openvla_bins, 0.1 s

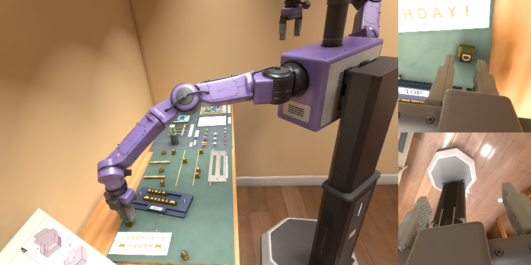R 437 -468 1166, 11 86 50, 83 -36 43, 94. L -260 304 883, 11 86 50, -94 -7 34, 28. Base. Camera 729, -11 -86 -50

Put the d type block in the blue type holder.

128 128 128 128 128 128 255 129 132 130 128 128 128 76 128 128 128
